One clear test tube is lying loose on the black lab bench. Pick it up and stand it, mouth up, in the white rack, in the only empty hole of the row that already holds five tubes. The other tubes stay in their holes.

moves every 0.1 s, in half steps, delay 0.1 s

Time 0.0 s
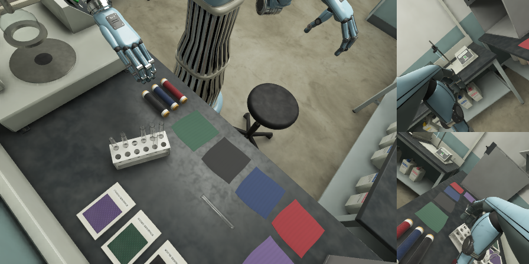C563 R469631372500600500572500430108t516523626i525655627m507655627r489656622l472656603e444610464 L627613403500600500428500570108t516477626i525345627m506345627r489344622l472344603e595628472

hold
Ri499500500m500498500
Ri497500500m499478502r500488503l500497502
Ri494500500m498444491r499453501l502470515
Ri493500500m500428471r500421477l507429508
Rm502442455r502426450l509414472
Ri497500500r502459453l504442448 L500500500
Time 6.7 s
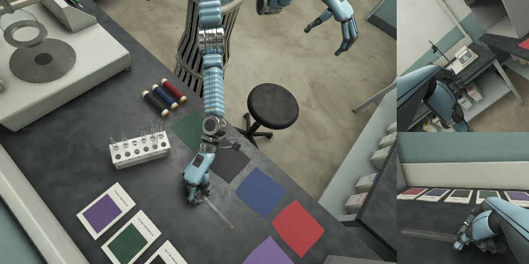C563 R530683279546577455430500428000t518572627i517604628m506569582r491563572l479561562e528622396 L627613403500600500428500570108t516477626i525345627m506345627r489344622l472344603e595628472

Ri500498499
Rt498500500i500496499m501500497r500500497l501500498
R500498500i500497499m501499496r500499496l501500496
R498486500t498501499m501499496
R498470500m500499496r499500496l501500497
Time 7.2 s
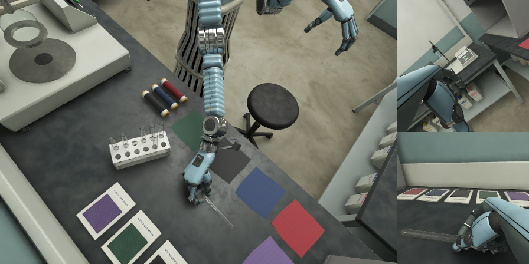C563 R530683279546577455430500428000t518572627i517602627m507567581r491562569l480561559e528622396 L627613403500600500428500570108t516477626i525345627m506345627r489344622l472344603e595628472

R500454502501496508500t498503499i500495500r499500496l501500497
R498440502503492516500t498504498m501499496l500500497
R498430504504486524500m501499496r500501497l500500497
R498424506506484531500t499504498i501495499m501499496
R498422506505482533500i501494499r500501498l501500498
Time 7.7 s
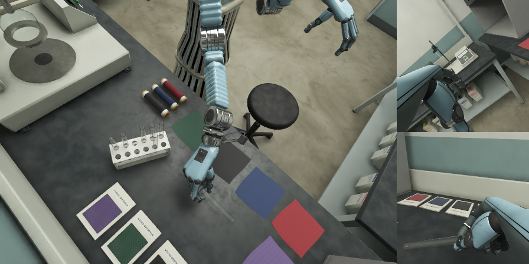C563 R529670279540582459435494425000t518573627i517602628m507566579r491562564l479561555e530626402 L627613403500600500428500570108t516477626i525345627m506345627r489344622l472344603e595628472

R493420507505480533500t499505498m500499496r499501497l501501498
R489422511505480533500t499506498i501493498m500499496l500501497
R487424515505482533500i501493498m500499496r499501497
R483426517505482533500i501492498m501499496r500501497l500500498
R480428518505482535500m501499496
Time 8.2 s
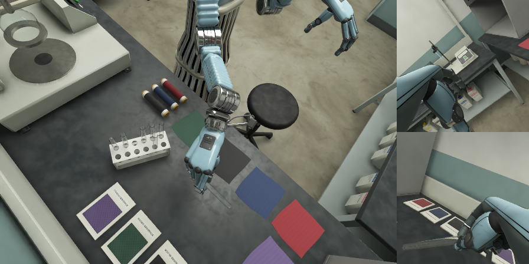C563 R526648283516594470454481413000t517573626i517601627m507566575r490563560l478562552e527629404 L627613403500600500428500570108t516477626i525345627m506345627r489344622l472344603e595628472

R476430522505482535500m501499496r500501498
R476432526505482533500
R471436530507482533500t500507498m500499496
R467440531507482533500
R463442533505482533500m500500496e440496495
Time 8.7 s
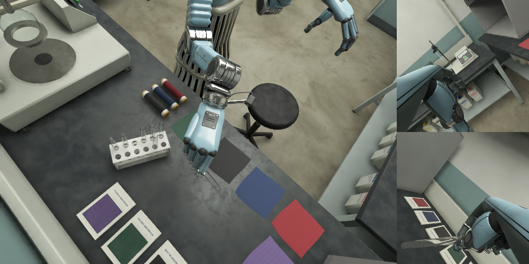C563 R519630291490597477478475406000t517572626i517600627m507567572r490564558l478562551e518629403 L627613403500600500428500570108t516477626i525345627m506345627r489344622l472344603e595628472

R459446537505482533500e436496497
R457452539507482535500
R455456540507482535500t500506498m500500497
R452460544505482533500
R450464546505484533500
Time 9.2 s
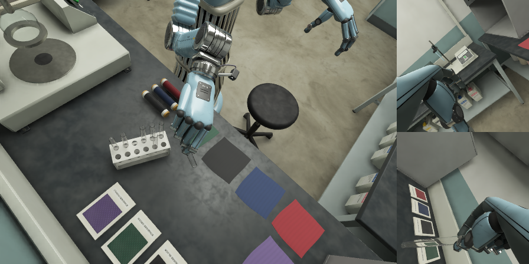C563 R507616301464591478503477403000t517572627i517600627m507568569r490564558l478562551e502629403 L627613403500600500428500570108t516477626i525345627m506345627r489344622l472344603e595628472

R448470548507484533500m500501497
R446476550507484533500
R444480550505482533500
R444484550505484533500
R448490546506486529500
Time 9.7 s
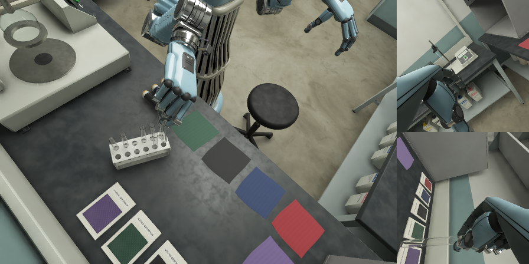C563 R493609315442577474526487404000t517572627i517600627m507569566r490564558l478562551e483627409 L627613403500600500428500570108t516477626i525345627m506345627r489344622l472344603e595628472

R455494540506488525500
R463496533503494514500
R472498524502498506500i501494499
R485498513t500505498i501495499
Rt500503499i501497499m500499501r500500501l501500501
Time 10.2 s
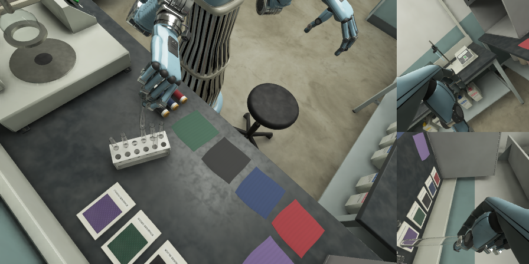C563 R483608324433568471535495406000t517573626i517600628m507569566r490564558l478562551e470625419 L627613403500600500428500570108t516477626i525345627m506345627r489344622l472344603e595628472

Rm500499503r500500503l501500502
R500500500m500499504l501499503
R496500498t500504499r500500503
R481500490500500494500
R461502481501500490500
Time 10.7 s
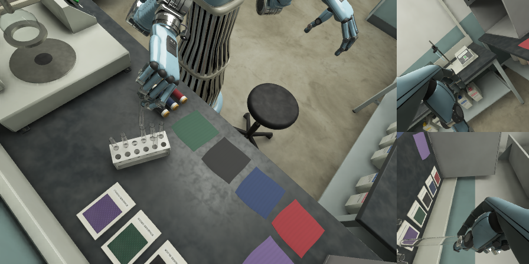C563 R482608324433568472534495406000t517572627i517601627m507568569r491564561l479561554e469625419 L627613403500600500428500570108t516477626i525345627m506345627r489344622l472344603e595628472

R450520478499500484500m500500502
R448540478499500482500t500505498i500495499m500500501
R465556487499500488500m500500499r499500499l501501499
R484564497i501494499m500500497r499501497l501501498
R498566500500498498500t501506498i501493498l500501497
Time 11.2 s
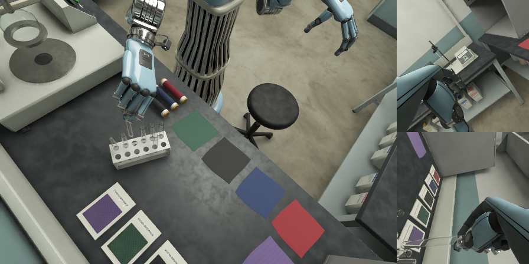C563 R471618319442576472533491406000t517573626i517601627m507568570r490564561l479562554e468627424 L627613403500600500428500570108t516477626i525345627m506345627r489344622l472344603e595628472

R500560502t501504499i501495499
R500552502t500503499i500496499m501500500r500500501l501500500
R502546500m500500502l501499502
R502542500r500499502
R500542502m500500502r500499502l501499502
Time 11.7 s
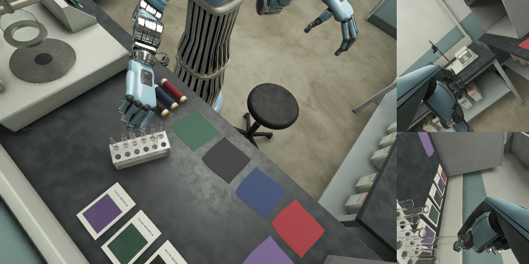C563 R471633318443577471534491406000t517572626i517601627m507568569r490564560l479562553e471632431 L627613403500600500428500570108t516477626i525345627m506345627r489344622l472344603e595628472

R500542502
R502542502
R502540500
R502536502
R504530504
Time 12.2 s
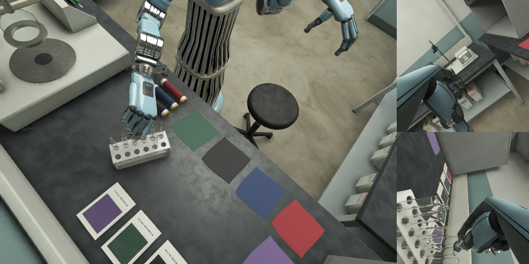C563 R471645319443577472534491406000t517572626i517601627m507568570r490563562l479561555e474635435 L627613403500600500428500570108t516477626i525345627m506345627r489344622l472344603e595628472

R506524504
R506518502
R504512502
R502508502
hold
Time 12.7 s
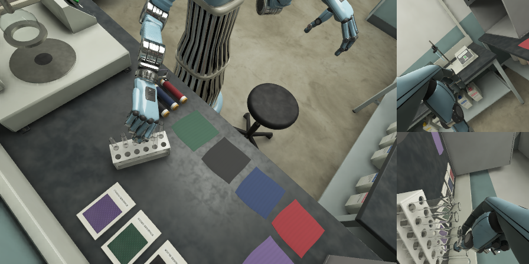C563 R472650319443577471534491406000t517572626i517601627m507568570r490563562l479561555e476637438 L627613403500600500428500570108t516477626i525345627m506345627r489344622l472344603e595628472

hold
hold
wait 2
R500496502
hold
hold
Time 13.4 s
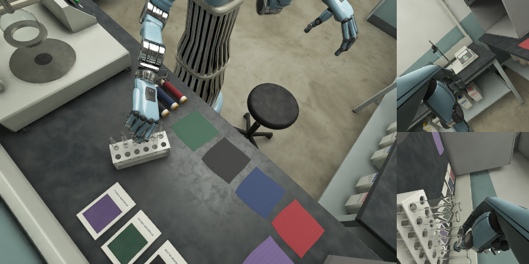C563 R472650319443577471534491406000t517572626i517601627m507568570r490563562l479561555e476637438 L627613403500600500428500570108t516477626i525345627m506345627r489344622l472344603e595628472

hold
Rt500502500i500498500
Rt501500500i500499500l500501500
Rt500498500i500502500l500501500
Rt500497502i500504500l500499500
Rt499490501i499510500m500500503r500500502l501500501
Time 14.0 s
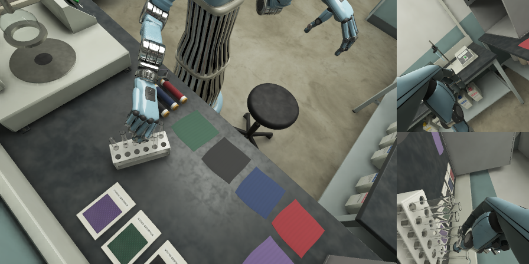C563 R472650319443577471534491406000t517571627i517602628m507568571r490563562l478562555e476637438 L627613403500600500428500570108t516477626i525345627m506345627r489344622l472344603e595628472

Rt500497499m500500506r500498504l502499504
Rt499496499i499505500m500500507r500498505l502499504
Rt500503499i500501500m500500506r500499505l501499504
Rt500502499m500501505l501500503
Rt500506498m500498504r500500503
